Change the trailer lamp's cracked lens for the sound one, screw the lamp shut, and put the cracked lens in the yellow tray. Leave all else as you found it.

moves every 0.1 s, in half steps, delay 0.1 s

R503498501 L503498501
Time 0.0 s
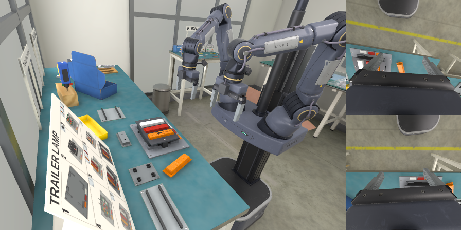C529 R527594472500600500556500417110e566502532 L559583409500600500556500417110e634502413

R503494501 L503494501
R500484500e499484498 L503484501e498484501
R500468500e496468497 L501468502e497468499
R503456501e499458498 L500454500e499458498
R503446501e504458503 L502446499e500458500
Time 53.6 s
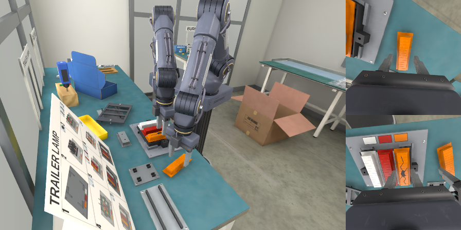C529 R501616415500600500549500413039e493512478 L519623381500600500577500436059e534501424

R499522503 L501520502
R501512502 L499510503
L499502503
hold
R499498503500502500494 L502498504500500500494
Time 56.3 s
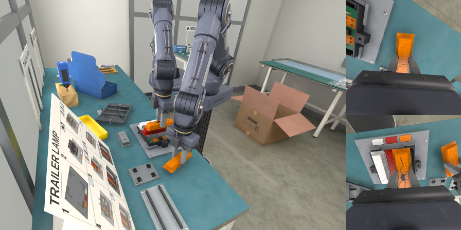C529 R499608421500600500545500411029e491503484 L519620382499600500576501435029e535498426

R463486604500516500500 L469450576499522498500e495454556
R463490604500516500500 L457458591499528498500e494458559
R464496601501516502500 L452466591500528500500e494464555
R465508599503518501500 L450482588500528500500
R462518602502518499500 L451500585500528500500
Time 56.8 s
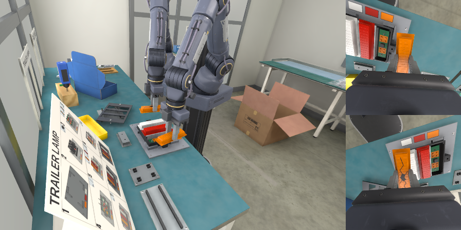C529 R489605447500600499531499405029e486487499 L510607401500600499562500421029e535485441

R463528599500518500500 L461520565502520499500
R466534593500516500500 L476532541502512499500
R475550571501512502500 L488536520501506502500
R486562543501506502500 L497530508
R494562519 L503518501
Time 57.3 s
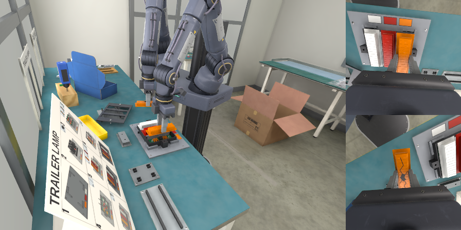C529 R480616472500600500516500401029e482486501 L501614415500600500548500412029e528487443

R499552507500502500500
R501538502
R501526502499500498517
R501512502
hold
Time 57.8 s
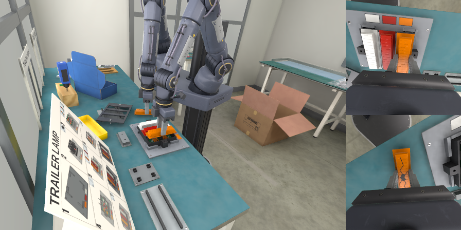C529 R479627474500600500515500401029e481492494 L501615415500600500548500412029e527488443

hold
hold
hold
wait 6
R501480502 L499506503
R501458502 L500512504
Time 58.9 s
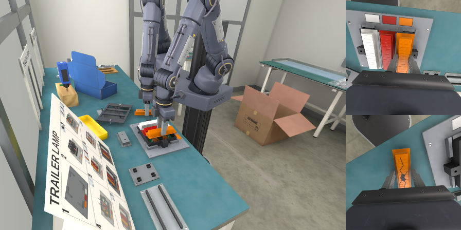C529 R479627474500600500515500401046e480493494 L501615415500600500548500412029e527488443

R499434503 L500514504
R499422503e499448565 L501514502
R501430502e498458559 L501512502
R501452502e498474541 L501510502
R501476502e499488521 L499506503
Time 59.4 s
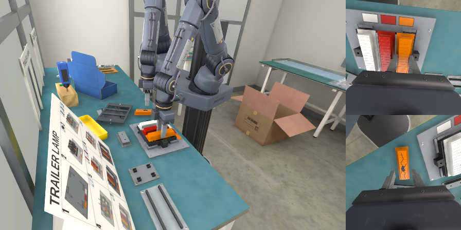C529 R479611474500600500515500401046e481481507 L501619415500600500548500412029e525490441

Re498496505
R501498502 L501498502499500498500
hold
hold
R490502507499488503516 L501500502500500500510
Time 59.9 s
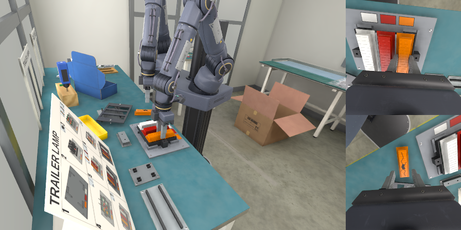C529 R479608474500600500515500401046e480480510 L501620415500600500548500412029e524491441

R479506515497476504500 L501500502500500500509
R470508520497468504500
R469508523496464502500
R469506523495462503500
R469506523496464504500 L501494502
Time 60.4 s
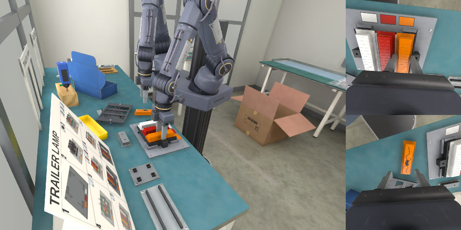C529 R473610477499600498537499407062e476480511 L501620415500600500548500412038e524491441

R469508523496464504500 L501478502
R469508523497464504500 L499462503500500500524
R468508521497464504500 L491452505501510502500
R468508521496464504500 L480452505501520502500
R469506523496464504500 L471466508501528502500
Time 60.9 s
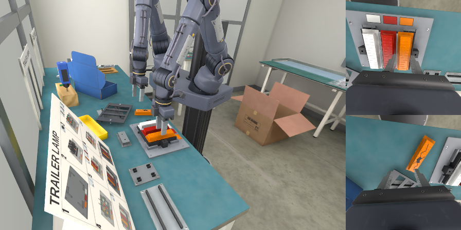C529 R465612483497600493566497425062e468480515 L500613415500600500546500411038e528487444

R469506523497464504500 L465484511502534504500
R470508520497464504500 L462496510502538504500
R470508520496464504500 L463500512502538504500
R471508522496464504500 L463500512502538504500
R470508524496464504500 L462500513502538504500
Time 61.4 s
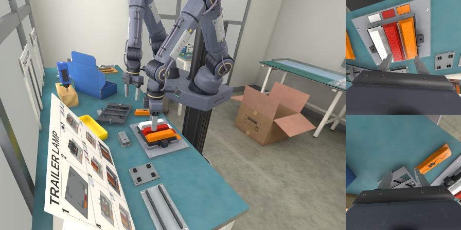C529 R456614488497599488587497452062e459481519 L491609418498600502516502401062e529486444

R471506522497464504500 L463502512502536504500
R470508520497464504500 L464500514502538504500
R470514520497464504500 L462500514502538504500
R472520516496466502500 L462500514502538504500
R481528507496476502500 L464502514502538504500
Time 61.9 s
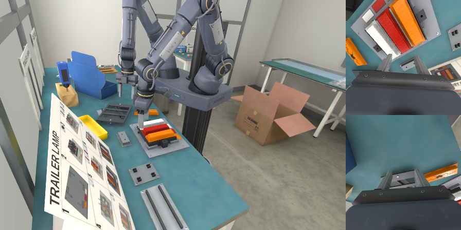C529 R447618494499599484599499488062e446485526 L479609421496600505476504403062e526491440

R489530501499488503500 L466502513502536504500
R497520499 L465500511502536504500
L465500511502538504500
L465502515502538504500e480520492
R502498499 L465504515502538504500e479522493
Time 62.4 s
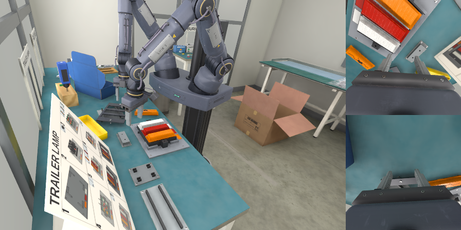C529 R444623494499599483600500496062e446488520 L470610424496600509447505415062e524494437

L465504515502538504500e482522491
L466504513502536504500e483524488
L466506513502536504500e481526489
L466508513502538504500e479528490
L467508514502538504500e479528490
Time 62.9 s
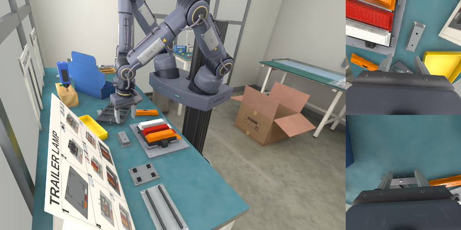C529 R444623494499599483600500496062e446488520 L460612427496599512421504439062e519500435

L467508514503538505500e479530490
L469508514503536505500
L467510514502536504500
L465510515502538504500
L468512516502538504500
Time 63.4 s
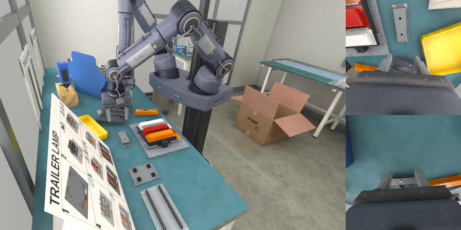C529 R444623494499599483600500496062e446488520 L451614431498599515404502470062e513508433

L470516515502536504500
L471522517502534504500
L480530514501524502500
L491532513501514502500
L497520508
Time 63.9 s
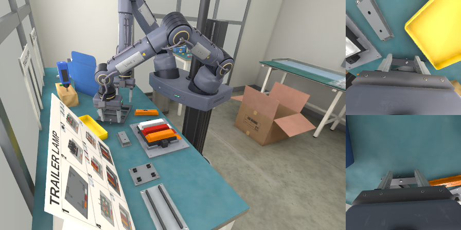C529 R444623494499599483600500496062e446488520 L443620435501598517400500502062e506517433

hold
hold
hold
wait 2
R504500500 L504498500
hold
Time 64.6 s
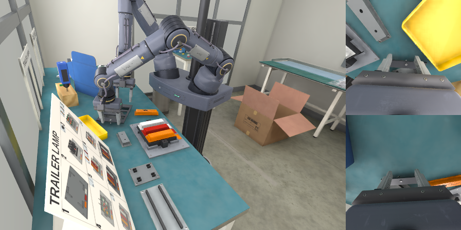C529 R444623494499599483600500496062e446488520 L442623436501598517400500504062e505519433

hold
hold
R501512497 L500512500
R498524492 L499526503
R498526487 L499528507
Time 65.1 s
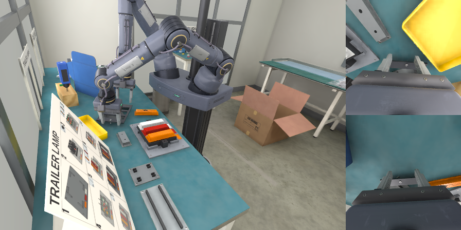C529 R445625493499599483600500496062e446489518 L442625436501598517400500504062e505520432

R501518484 L500520513
R501508484 L500508518
R502502486 L502502517
R501500493
R502500495 L503500505
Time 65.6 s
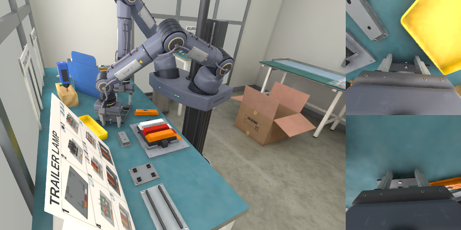C529 R444628490499599484600500496062e446493512 L442628438501599517400500504062e503522433

hold
hold
R500480496 L503482505
R502460495 L503462505
R505440493497498499500 L507438505500498500500
R512432489497496499500 L518430500500496500500
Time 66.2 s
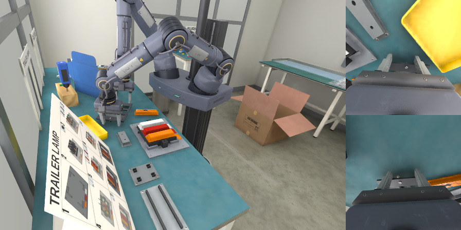C529 R444625489499599484600500496062e445490518 L442625438500599517400500504062e504519434

R527440473498490501500 L544440485503490501500
R545460457498484501500 L573462467503484501500
R558478442497480499500e507502483 L594480455503480501500
R563490439497478499500 L600492454502478499500
R563496439497476499500 L600498454502478499500
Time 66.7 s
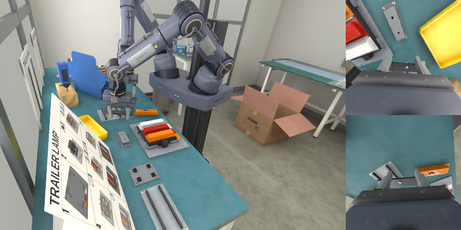C529 R454613480502599484600500509062e447486525 L459613430498599516400499491062e522504429

R562498437497476499500 L601498456502476499500
R562498437498478501500 L599498457502476499500
R564498436498478501500 L599498457502478499500
R565496434497476499500 L601498456502478499500e564478490
R565496434497476499500 L600498458502476499500
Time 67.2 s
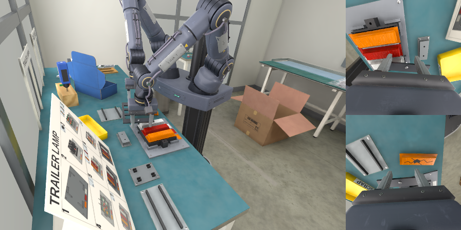C529 R468613467505599485596500528062e450489515 L482613418495599516404499472062e537498425

R562496437496478500500 L595498461502478499500
R562498437496478500500 L589500464502478499500
R550506448497482499500 L573506472502482499500
R536514464497488499500 L549516482502488499500
R520520478 L524524495500494500500
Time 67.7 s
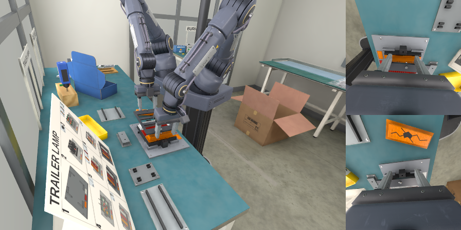C529 R484613451508599486589499546062e454495503 L507613406492599515411500454062e553494423

R509524491 L508526503
R503516496 L497516508
hold
hold
hold
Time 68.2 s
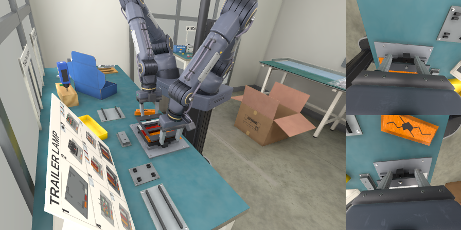C529 R486618449508599486588499548062e456498498 L510618404491599514412499452062e554496421

R503502496 L496506506
R503510496 L496512506
R503514496 L496516506
R503514496 L496514506
R503512496 L496514506
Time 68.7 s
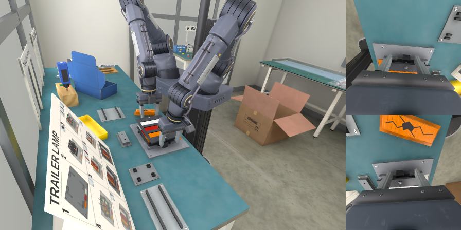C529 R486622449508599486588499548062e456500496 L510621404492599514412499452062e552498419

R503510496 L497512508
R503506496 L497506508
hold
L497500508
hold
R502500499 L498500505
R498498505 L502498499
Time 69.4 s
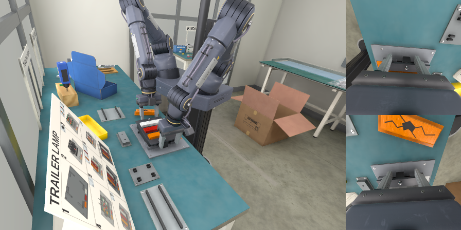C529 R486623449509599486588499548062e456501495 L510623404492599514412500452062e551500418

R494494514 L506496490
R491476518 L509480487
R490458516500500500513 L506460490501500502528
R477440516500506500500 L501442497509500504500
R457432522503514501500 L497438504518500509500
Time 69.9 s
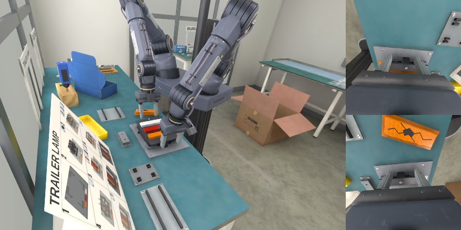C529 R484617452509598485588499548062e454495503 L511618402491598516412500452062e557497420

R430436526503524501500e459470574 L493446508525500514500
R412448531504532498500e457478575 L490458512530500516500
R404454533505534497500e467482573 L489466514533500517500
R406456532504534500500e477482565 L489470514531500518500
R404454533504534500500e482484565 L489470514531500518500
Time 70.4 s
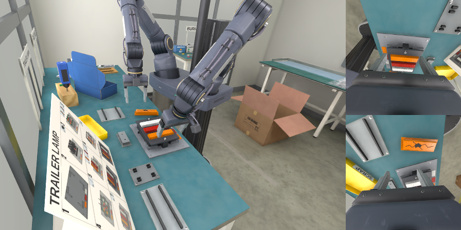C529 R465603458506599486596498527075e446489519 L509606404480591537412500452090e565499418

R406454532504534500500 L489470514531500518500
R406454532504534500500 L491470513533500517500
R404452533506534499500 L491468513534500519500
R407454534506534499500 L491468513531500518500
R409454533504534500500 L490468512530500516500
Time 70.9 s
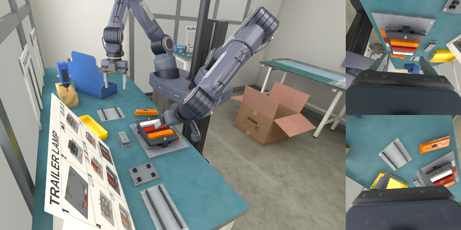C529 R439590466503599489600497495075e443485535 L507598407466570562412500452090e570507412

R405450534504536500500 L492470511529500517500
R407450534504536500500 L496476509522500513500
R408450535504534500500 L496484506513500509500e495514491
R407452534504534498500
R405454534504534500500
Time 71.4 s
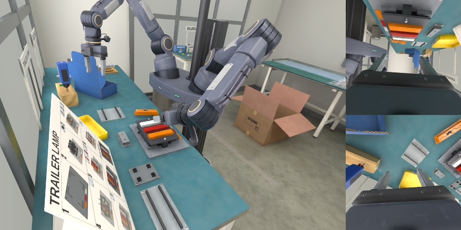C529 R414578475500600493593497463075e443483543 L505592409458550576412499452090e572514409

R405460534504536500500
R403466534504536500500
R402476532504534500500
R402486532504534500500
R410494530504532500500
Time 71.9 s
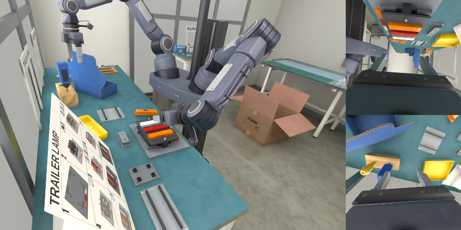C529 R387568483500600497576498434075e438487541 L505592409458550576412499452090e572513409

R432498521504522500500
R454500515503516501500
R479500506
L503498501
hold
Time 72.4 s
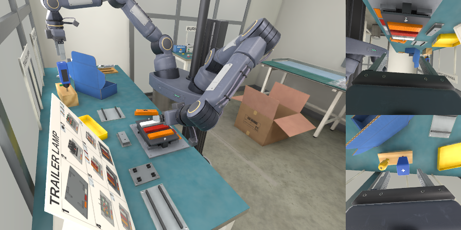C529 R371567488500600500561500421075e431495537 L504592409458550576412499452090e572513409

hold
R501498502
hold
R499498503 L499500503
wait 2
R502498504
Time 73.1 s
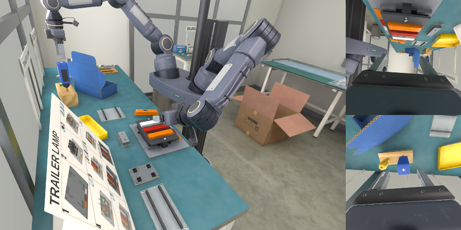C529 R370567488500600500561500421075e431495537 L504592409458550576412499452090e572514409

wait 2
R501518502
R501540502
R501564502
R501576502
R500578500
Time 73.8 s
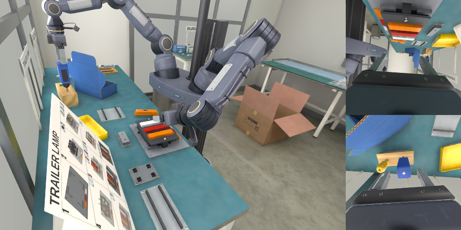C529 R370575488500600500561500421075e429496536 L504592409458550576412499452090e572514409

R501568502
R501550502
R503534501
R503516501
hold
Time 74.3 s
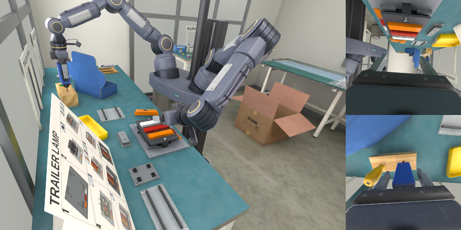C529 R370591488500600500561500421075e426501534 L504592409458550576412499452090e572513409

hold
R501498502500500500460
R501498502500500500460
R501498502500500500460
R501498502500500500460
R503498501500500500460
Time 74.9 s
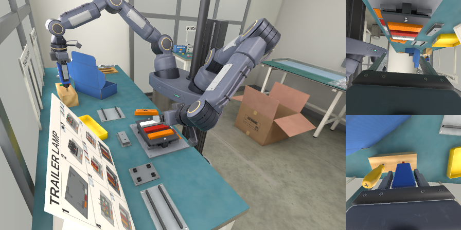C529 R370592488500600500561500421045e426502534 L504592409458550576412499452090e572513409

R501498502500500500490
R501498502500500500490
R501498502500500500490
hold
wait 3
R501480502e499500507
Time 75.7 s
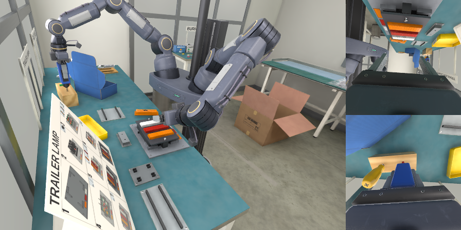C529 R370592488500600500561500421042e426502534 L504592409458550576412499452090e572513409

R501460502
R501430502
R504412500
R519410493
R538422483500502500500
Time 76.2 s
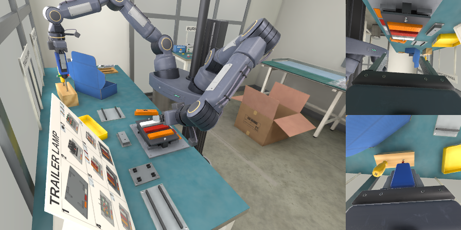C529 R371577488500600500561500421042e428498536 L504592409458550576412499452090e572513409

R565454469
R585486459500502500500
R595500454500504500500
R596502456
R598500455499504498500
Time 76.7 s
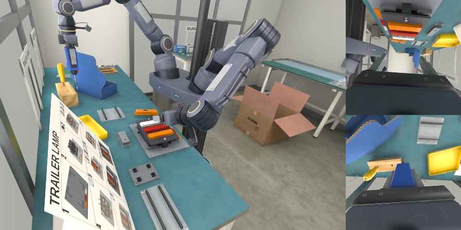C529 R393570476500600500559501419042e439487536 L504592409458550576412499452090e572514409

R597500453499504498500
R597500453500504500500
R595502454
R596502456500504500500
R595502454
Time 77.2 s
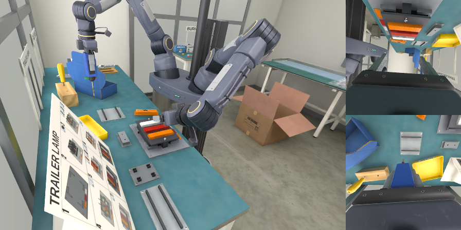C529 R417571465500600501557501418042e445484532 L504592409458550576412499452090e572514409

R595500454499504498500
R596500456
R595500457498502501500
R594502455498504501500
R595500454
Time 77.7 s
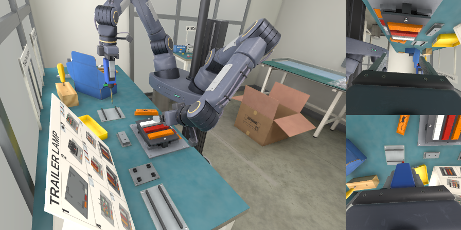C529 R445572451500600500554500416042e455482522 L505592409458550576412499452090e572514409

R594500455499504498500e523508457 L499498503
R594500455
R595502457500502500500
R596500456500504500500
R594500455
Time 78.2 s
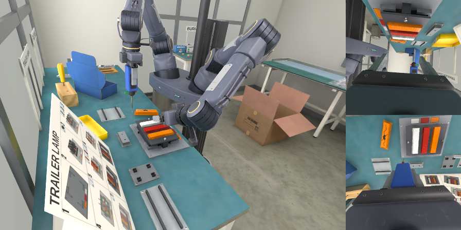C529 R471573438500600501551501414042e464484510 L504592409458550576412499452090e572514409

R593500453
R592502451498504501500
R582504450
R570506449499502498500
R555508450
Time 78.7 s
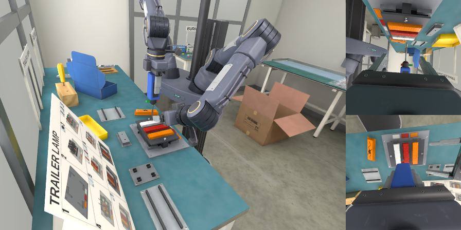C529 R492575426499600500549501413042e474489499 L504592409458550576412499452090e572513409

R545508448
R540508446
R536510448
R528510454
R520506468
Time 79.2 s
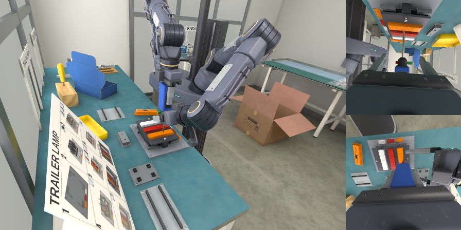C529 R504578411500600501549500413042e484500486 L504592409458550576412499452090e572513409

R510500484
hold
hold
hold
hold
hold
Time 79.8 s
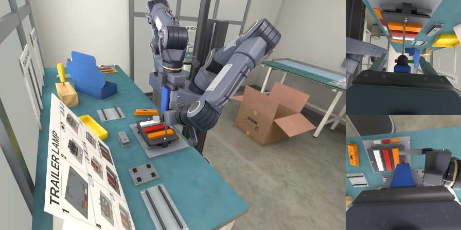C529 R506579407500600500549500413042e487505483 L504592409458550576412499452090e572513409

R498496501 L511498508
L520496512
R498496501 L522496512
R499496503 L518498513
L514498511
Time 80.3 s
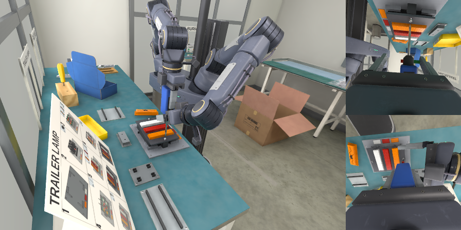C529 R506579407501600500549500413042e487506482 L508591410458550576413499452090e574512410

L513498509
L501498497
R499498503 L491498487
R499504503 L488498472
R500512504 L492500466
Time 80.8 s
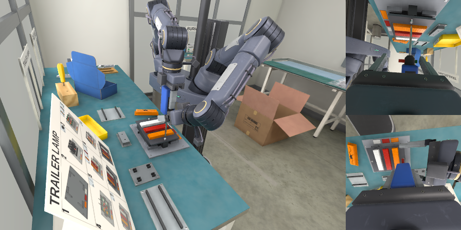C529 R505579407500600500549500413042e487506482 L508591408458550576412499452090e574513409

R500516504 L499500467
R500516504 L503498476
R499514503 L503498487
R501520502
hold
